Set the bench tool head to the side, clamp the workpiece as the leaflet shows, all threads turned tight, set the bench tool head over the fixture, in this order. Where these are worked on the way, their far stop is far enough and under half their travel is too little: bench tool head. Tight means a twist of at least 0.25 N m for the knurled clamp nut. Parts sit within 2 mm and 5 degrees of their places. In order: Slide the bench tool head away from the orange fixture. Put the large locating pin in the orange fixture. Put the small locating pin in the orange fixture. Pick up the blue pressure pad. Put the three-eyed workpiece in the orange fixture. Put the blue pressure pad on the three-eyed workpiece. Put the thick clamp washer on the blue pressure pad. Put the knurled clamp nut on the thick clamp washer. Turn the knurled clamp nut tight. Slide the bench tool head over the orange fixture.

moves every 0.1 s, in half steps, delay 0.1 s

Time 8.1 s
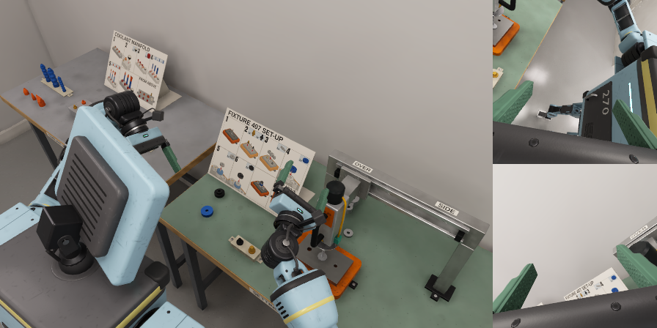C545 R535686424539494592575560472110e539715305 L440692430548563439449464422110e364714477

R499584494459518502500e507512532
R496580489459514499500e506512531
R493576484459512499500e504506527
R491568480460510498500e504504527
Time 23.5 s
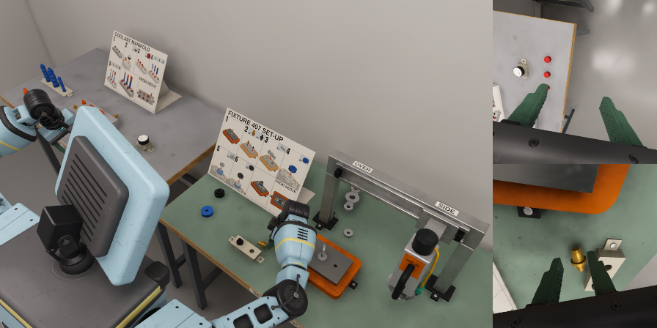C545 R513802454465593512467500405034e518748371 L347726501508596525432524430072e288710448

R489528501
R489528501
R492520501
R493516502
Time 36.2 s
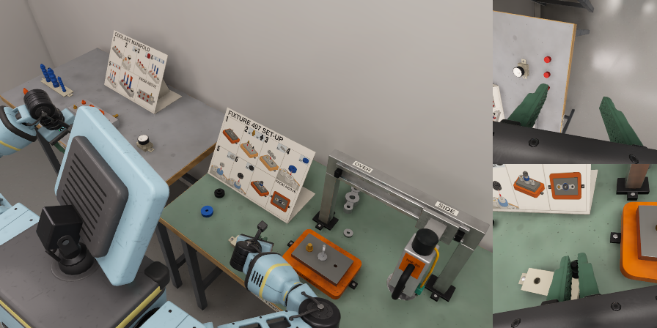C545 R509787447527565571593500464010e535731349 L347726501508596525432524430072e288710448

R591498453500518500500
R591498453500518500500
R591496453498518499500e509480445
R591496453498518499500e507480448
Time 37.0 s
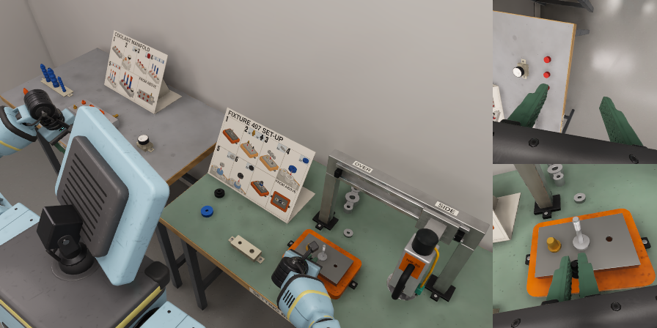C545 R549786427545565561580500440010e540725323 L347726501508596525432524430072e288710448

R585506511
R570516516
R545516512
R519508505
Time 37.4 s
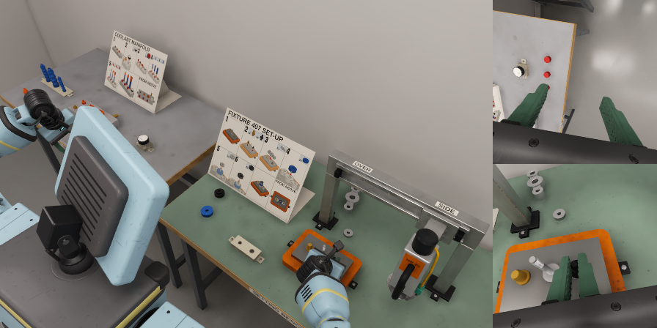C545 R567788429547565560579500439010e540724323 L347726501508596525432524430072e288710448

hold
hold
R498500499
hold
hold
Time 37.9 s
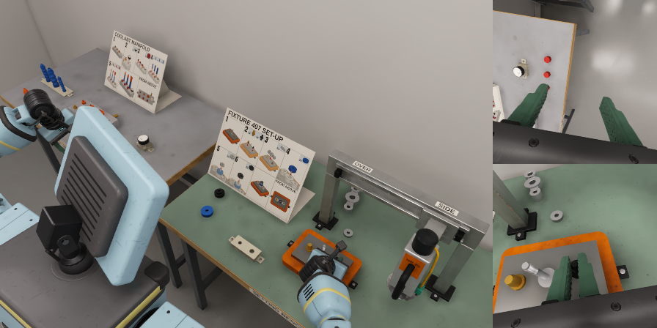C545 R568788429547565560579500439010e540724324 L347726501508596525432524430072e288710448

R500504500
R500508503
R500510503
R500510500
R500510500
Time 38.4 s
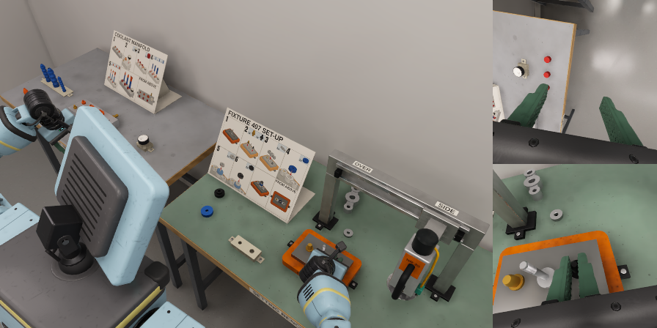C545 R568790429547565560579500439010e540725325 L347726501508596525432524430072e288710448

R500508500
R500508500
R500510500
R500510500
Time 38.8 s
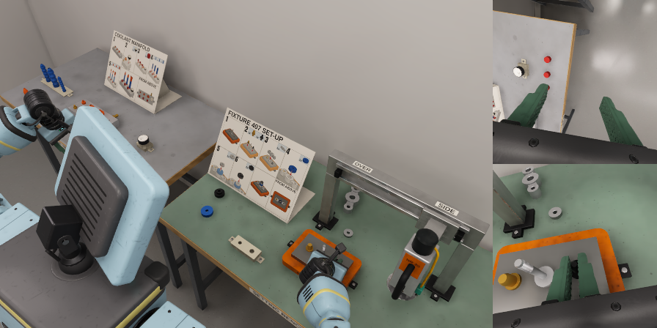C545 R568792429547565560579500439010e540726325 L347726501508596525432524430072e288710448

R500508500
R500508500
R500510500
R500510500
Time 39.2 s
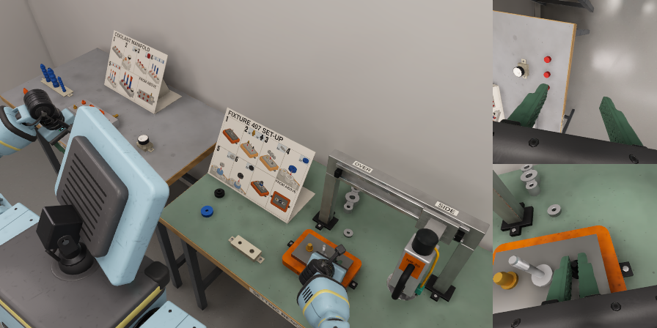C545 R568794429547565560579500439010e540727326 L347726501508596525432524430072e288710448

R500510500
hold
hold
R502502501500500500500
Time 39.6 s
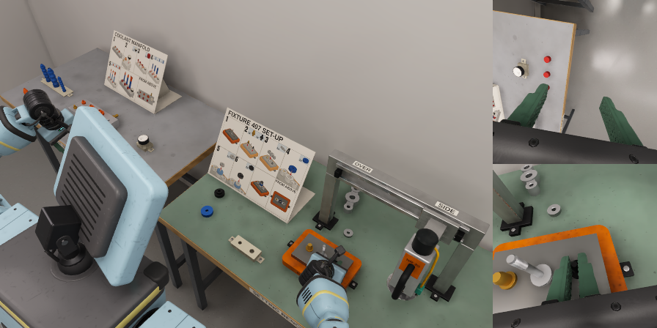C545 R568794429547564561579500439010e540727326 L347726501508596525432524430072e288710448

R500502500
hold
hold
hold
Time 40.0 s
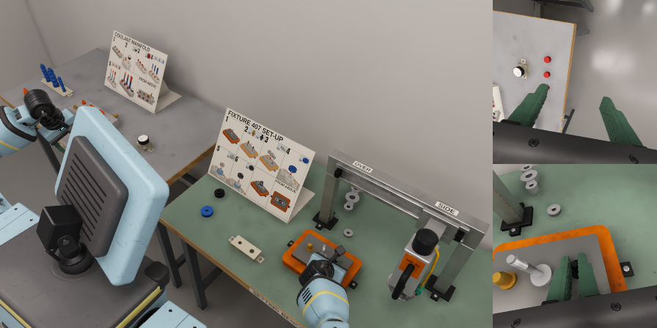C545 R568794429547564561579501439010e540727326 L347726501508596525432524430072e288710448

hold
R500502500500500500540
R500502500500500500540
R500500500500500500540
R500500500500500500533
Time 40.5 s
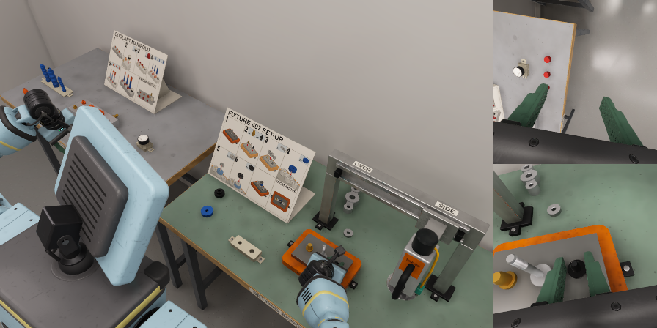C545 R568795429547564561579501439033e540728326 L347726501508596525432524430072e288710448

hold
hold
hold
hold
R496496499
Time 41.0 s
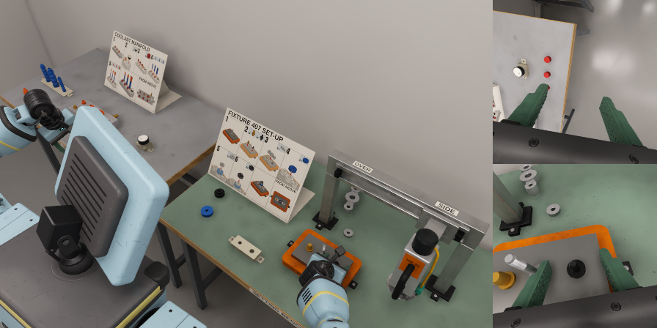C545 R568795429547564561579500438066e540728326 L347726501508596525432524430072e288710448

R479474488500498500500
R457452477500496500500
R429456488500488500500
R401474509500478500500
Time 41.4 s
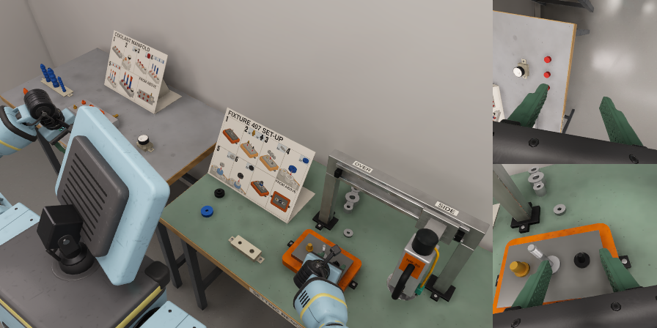C545 R561788426545564562580500441066e540725321 L347726501508596525432524430072e288710448

R392486520501474498500
R390490523501474498500
R390490523503474500500
R391488524503474500500
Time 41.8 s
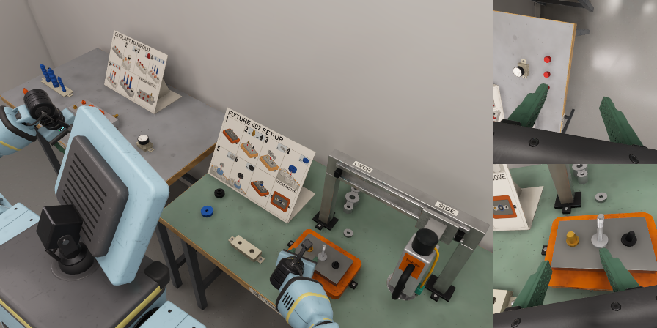C545 R537785430533563570590500457066e540725322 L347726501508596525432524430072e288710448

R393492531503474500500e499504541
R394496542503476500500
R400502555502480501500
R404506566503484500500
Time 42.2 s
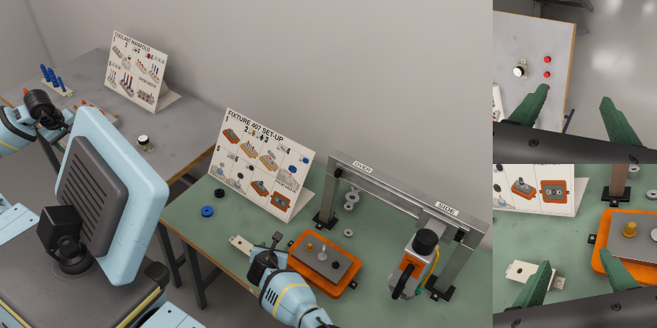C545 R514783438520562576597500475066e540727331 L347726501508596525432524430072e288710448

R407512574503486500500
R412514578503486500500
R413512579503486500500
R412512578503486500500
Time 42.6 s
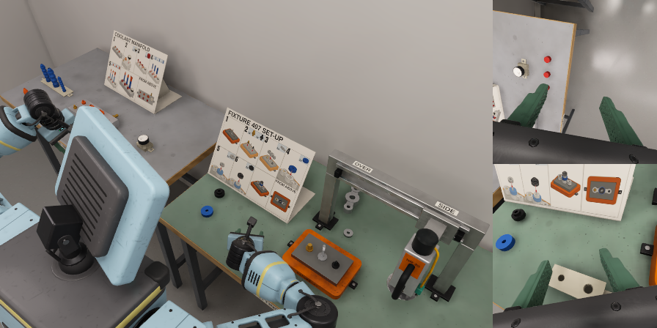C545 R493786455511560579599500486066e534733351 L347726501508596525432524430072e288710448

R412512578503488500500
R413512579503488500500
R412512578503486500500
R413514576503486500500
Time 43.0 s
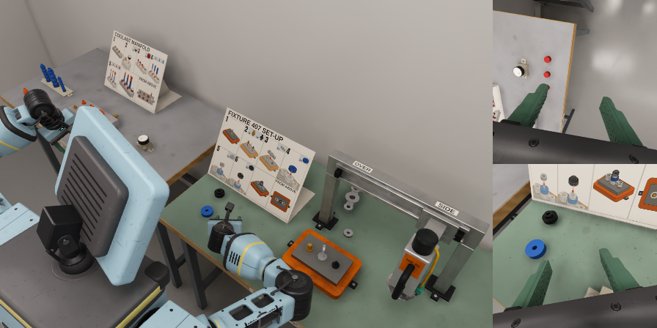C545 R474789473504559581600500495066e523737371 L347726501508596525432524430072e288710448

R424522567502490501500
R436532558500494500500
R446540549
R457540539
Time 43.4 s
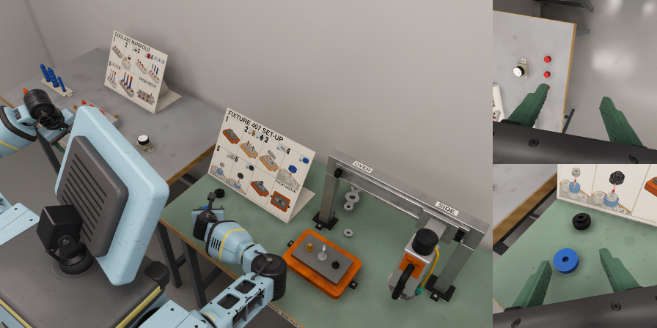C545 R457794488498558581600500502066e508741385 L347726501508596525432524430072e288710448

R474528522
hold
hold
R504502498
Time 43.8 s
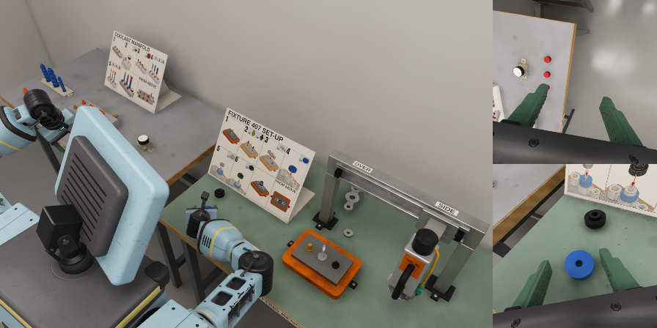C545 R452799492498558581600500502066e500745390 L347726501508596525432524430072e288710448

hold
hold
hold
R502500501
hold
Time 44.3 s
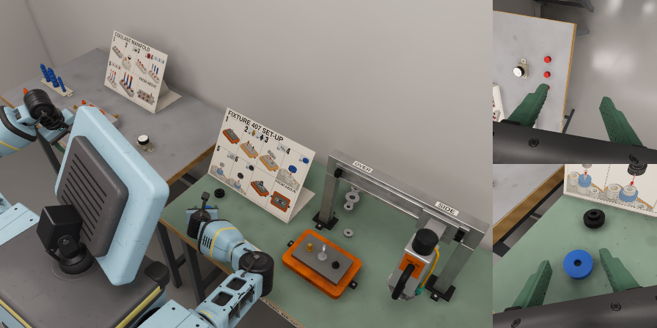C545 R453799492498558581600500502066e500745390 L347726501508596525432524430072e288710448

hold
hold
R501518514
R499536526
R499540520
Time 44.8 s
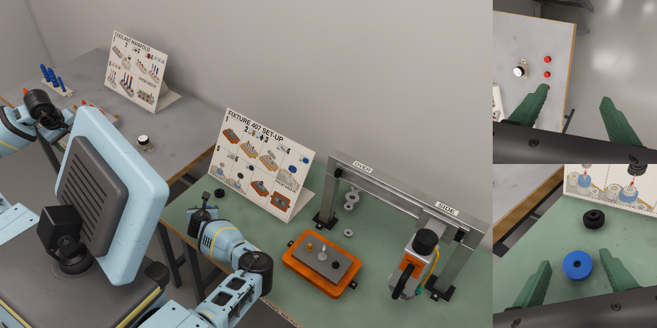C545 R453801493498558581600500502066e499745390 L347726501508596525432524430072e288710448

R499532507
R500518500
hold
R500500500
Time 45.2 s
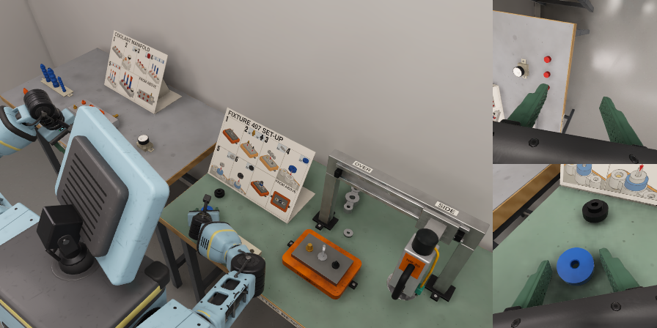C545 R453808496498558581600500502066e494749391 L347726501508596525432524430072e288710448

hold
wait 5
R500498500499500502460
R500498500499500502460
R500500500500500500460
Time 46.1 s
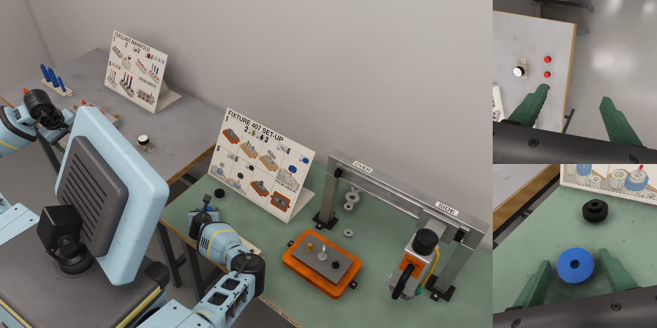C545 R453807496498558581600500502058e494749391 L347726501508596525432524430072e288710448

R500502500500500500460
R500502500500500500490
R500502500500500500490
R500502500500500500490
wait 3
R500486500
R500460500
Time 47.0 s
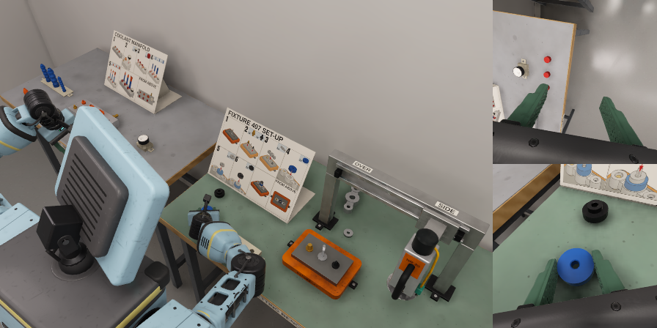C545 R453807496498558581600500502046e494749391 L347726501508596525432524430072e288710448

R499434494
R498422477498498499500
R494430451498494499500
R487450422500488500500
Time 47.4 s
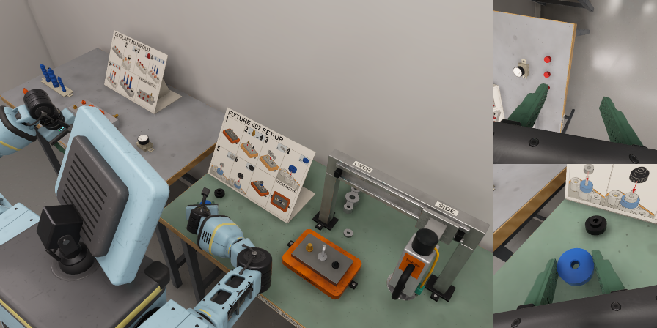C545 R453795493498559581600500503046e500742391 L347726501509596525432524430072e288710448

R483468402500486500500
R482472397500486500500
R482474399500486500500
R482474399500486500500
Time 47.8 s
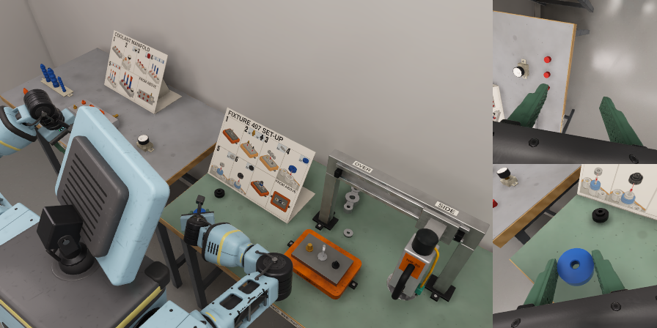C545 R449786473490558581599500512046e513737382 L347726501509596525432524430072e288710448

R482474397499486502500
R482474397499484502500
R482474397500484500500
R482474397500486500500
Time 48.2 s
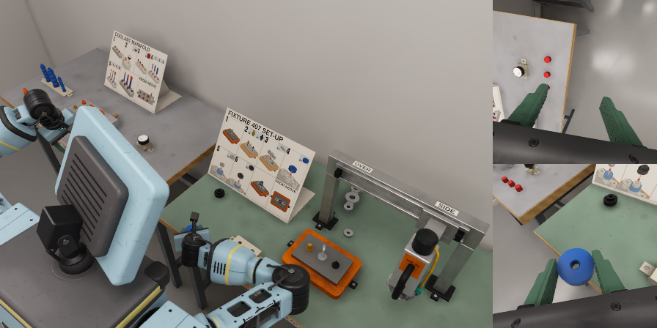C545 R445780451481559579597500523046e523735372 L347726501509596525432524430072e288710448

R486480420500490500500
R492490462
hold
hold
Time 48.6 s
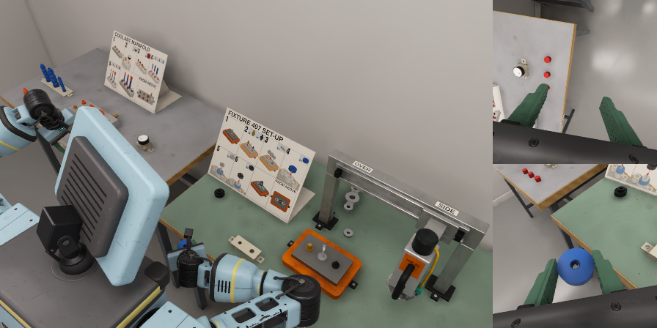C545 R442775434476558578595500530046e527734366 L347726501509596525432524430072e288710448

hold
hold
hold
B503500495
B507501487
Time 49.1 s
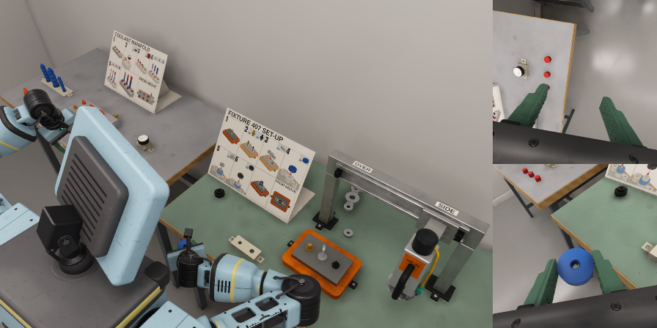C545 R442776434476559577595500530046e527734366 L347726501508596525432524430072e288710448

B512501477
R502502504 B517501468
B522501459
B527501451
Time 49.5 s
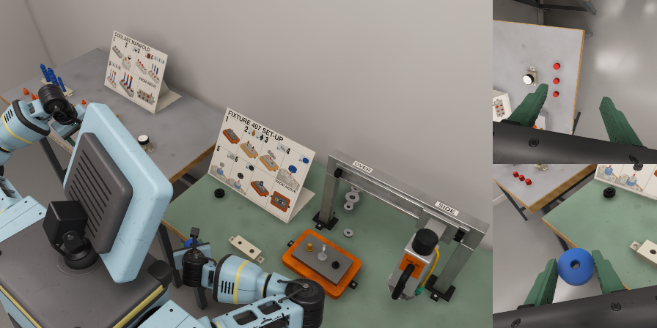C545 R449776436481558579597500524046e530734362 L359726509510596525428524435072e297710459

B531501445
B534501439
B536501432
B538501427
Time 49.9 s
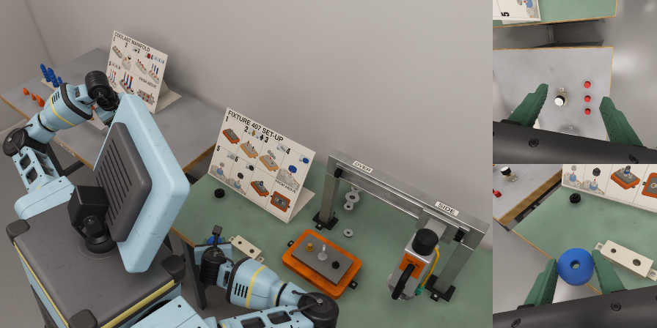C545 R470776438494559581600500507046e537734352 L393726525514596523418524448072e323710487

B541501424
B542501423
B543501421
B543500421
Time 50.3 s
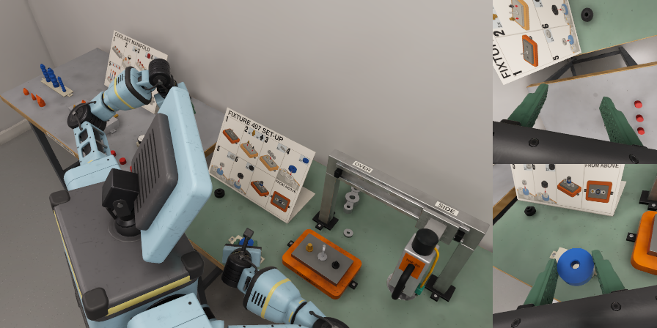C545 R497776435513559580599500484046e542734336 L442726538519596519408524468072e365710517

B542500422
B541501424
B539501428
B537501432
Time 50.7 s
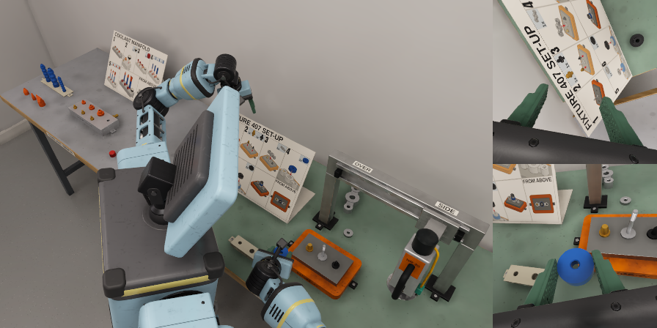C545 R524776426532559574592500460046e544734318 L496726538523596514403524491072e416710536

B534501437
B530501443
B526501451
B522501459
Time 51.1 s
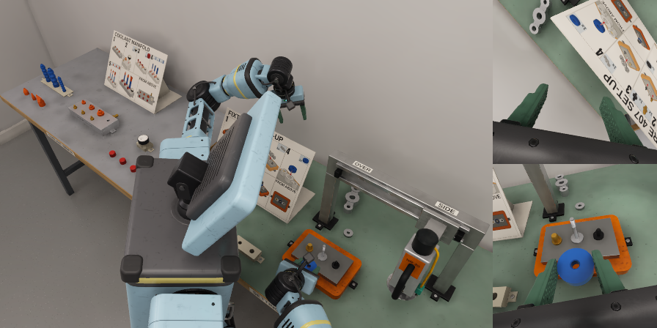C545 R544776413546559567582500443046e542734304 L538726529525596509403524510072e460710543

B518501467
B513501475
B508501485
hold
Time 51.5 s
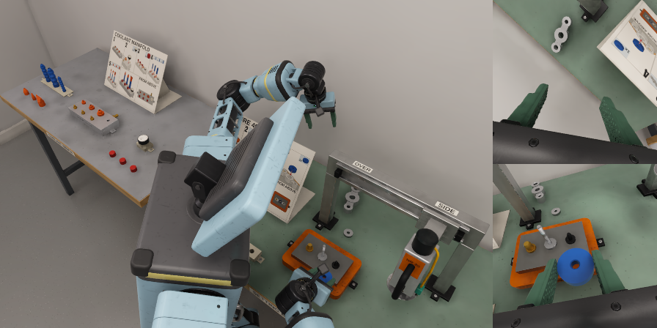C545 R554776405553559561576500435046e540734296 L560726521526596506405524521072e483710543

hold
hold
hold
hold
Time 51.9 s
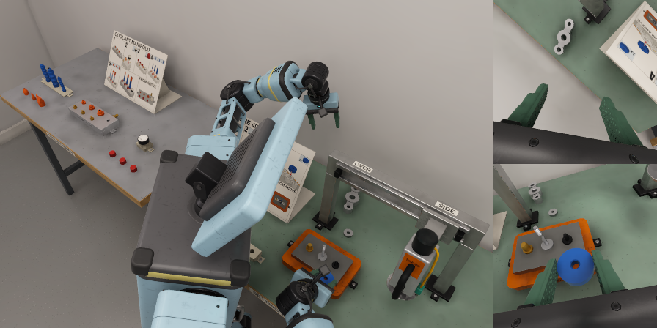C545 R554776404554558561575500434046e539734296 L561726520526596506405524521072e485710543

E502501
E516505
E543511
E577520
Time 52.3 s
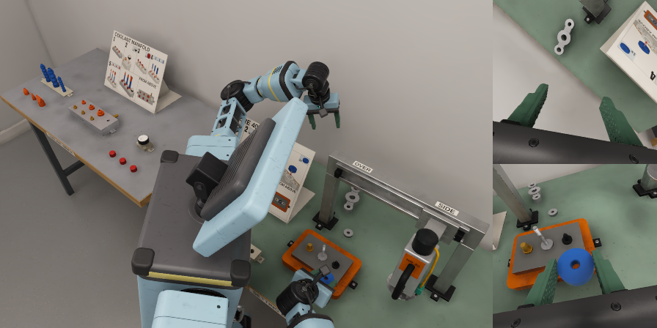C545 R554776404553559561575500434046e539734296 L562726520526596506405524522072e485710543

E607527
E629533
E639536
E635535
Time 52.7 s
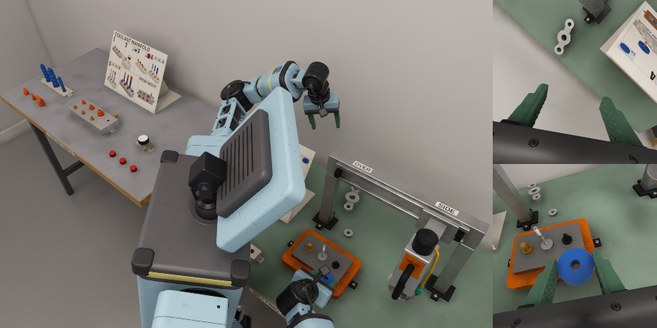C545 R554776404553559561575500434046e539734296 L562726520526596506405524522072e485710543

E619530
E591523
E555514
hold
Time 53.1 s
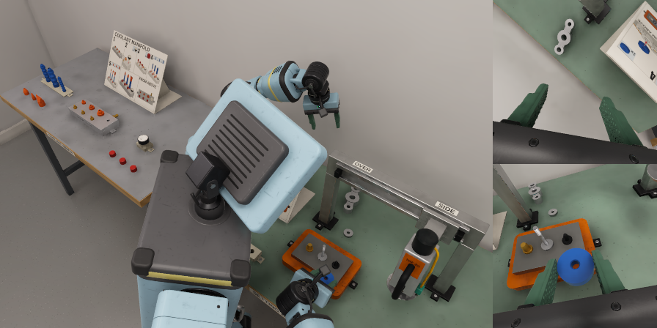C545 R554776404553559561575500434046e539734296 L562726520526596506405524522072e485710543

hold
hold
hold
hold
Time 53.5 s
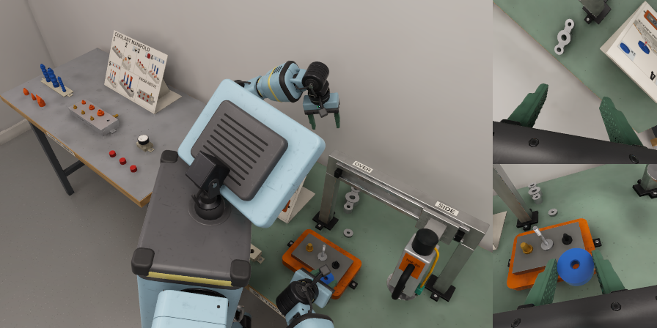C545 R554776404554559561575500434046e539734296 L562726520526596506405524522072e485710543

hold
L517540505493500507500
L536582508488502516500
L543596509487502518500
L543588503488500516500
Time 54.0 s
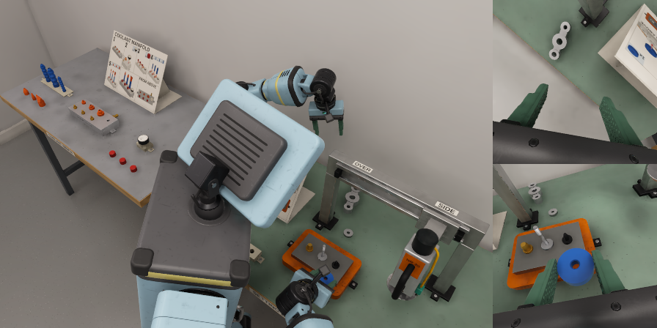C545 R554776404554559561575500434046e539734296 L567737521518598500404518521072e488711542

L539582495489500512500
L538580491491502510500
L538578491492502512500
L538572491492500512500
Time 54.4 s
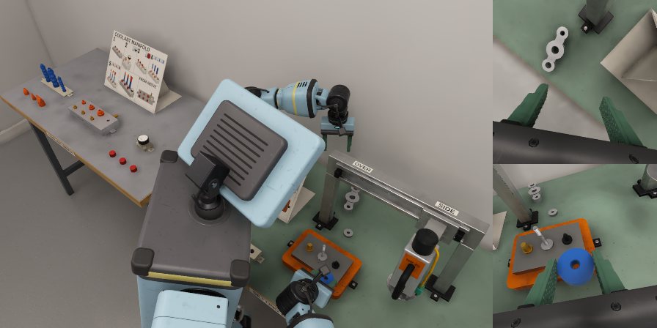C545 R554776404554559561575500434046e540734296 L575756520508599492403509521072e496715541

L524544494495500506500
L507514498
hold
hold
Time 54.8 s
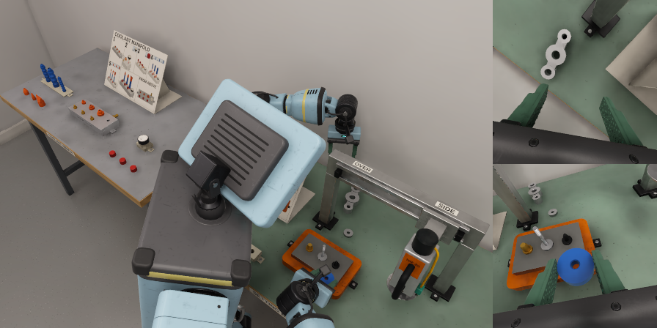C545 R554776404553558561575500434046e540734296 L580764519504599489402506521072e502718538

hold
hold
Le499488501
L500498500
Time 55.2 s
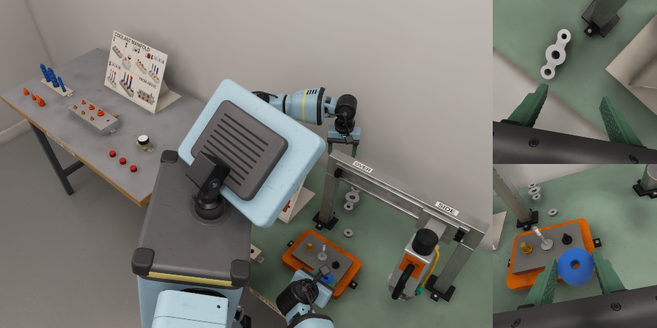C545 R554776404553559561575500434046e539734296 L580764519504599489402506521072e502718538

Le500484500
hold
Le499480501
hold
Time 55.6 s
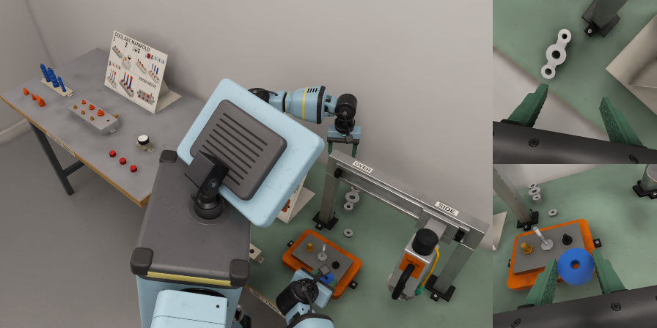C545 R554776404554558561575500434046e539733296 L580764519504599489402506521072e502715539

Le500482500
hold
Le497480500
hold
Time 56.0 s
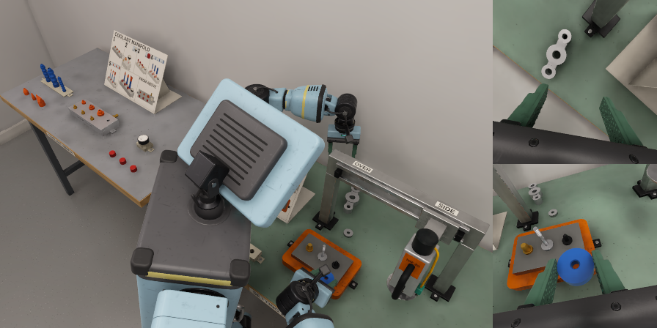C545 R554775404554558561575500434046e539733296 L579764519504599489402506521072e502711539

Le501482499
Le499478499
Le499478499
L499502501e501482499
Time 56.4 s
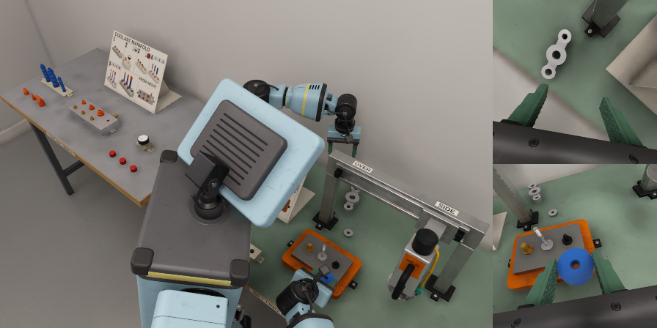C545 R554776404553559561575500434046e539734296 L580764519504599489402506521072e502707538

Le503478497
hold
Le500480497
Le501472496
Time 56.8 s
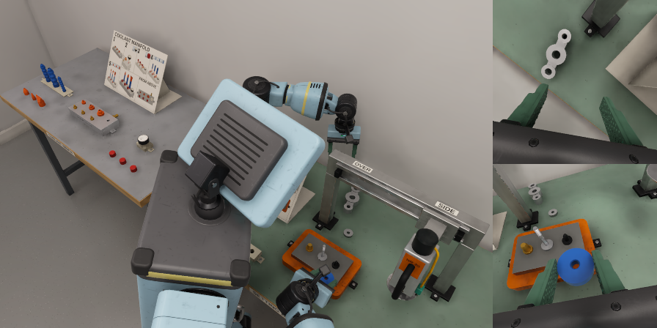C545 R554776404554558561575500434046e539734296 L580764519504599488402506521072e502703538

Le501476496
hold
hold
hold
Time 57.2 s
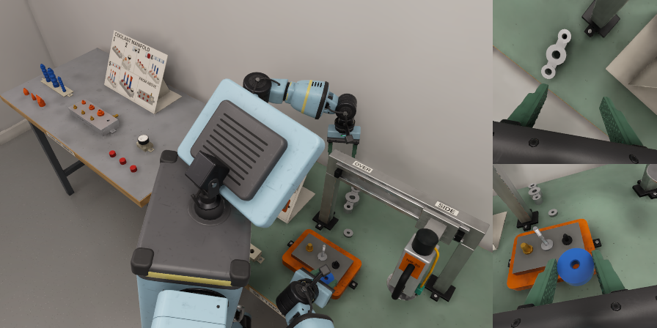C545 R554776404554558561575500434046e539734296 L580764519504599488402506521072e502699537

hold
L503504500
L515530489499500504500
L527558479497500506500e547514483
